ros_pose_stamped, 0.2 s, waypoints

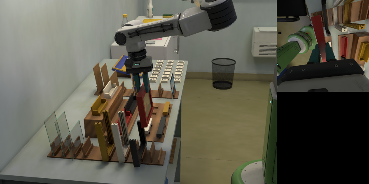R 486 246 251, -13 -1 -99, 99 5 -13, 21. Base. Camera 187 1586 778, 21 -91 -37, -98 -22 -3
pose: {position: {x: 0.4859, y: 0.2458, z: 0.2510}, orientation: {x: -0.689, y: -0.722, z: 0.048, w: 0.046}}
gripper: {position: 0.0211}
base: {forward: 0.0000, left: 0.0000, turn_left: 0.000}

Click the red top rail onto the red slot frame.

pose: {position: {x: 0.5179, y: 0.2037, z: 0.2567}, orientation: {x: -0.689, y: -0.722, z: 0.049, w: 0.044}}
gripper: {position: 0.0002}
base: {forward: 0.0001, left: 0.0001, turn_left: 0.000}
